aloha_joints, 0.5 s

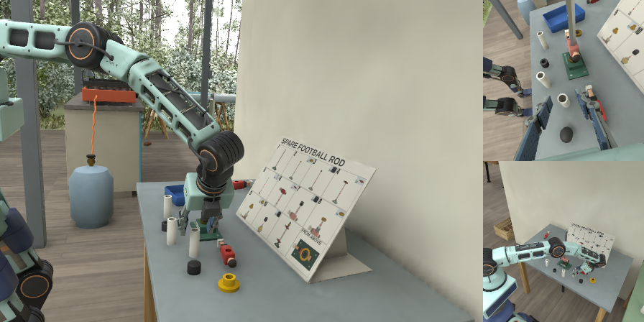R joints 39 85 -10 41 38 84 -144, 528 -281 83, 2 60 -80, 100 -4 0, 56. Torso joints 408. Base. Camera 312 -1081 453, 36 90 -23, 93 -35 7
[0.679, 1.483, -0.171, 0.713, 0.655, 1.459, -2.515, 0.40, 0.408, 0.000, 0.000, 0.000]

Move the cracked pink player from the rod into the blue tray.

[0.526, 1.302, -0.164, 0.951, 0.708, 1.367, -2.455, 0.40, 0.409, 0.000, 0.000, 0.000]
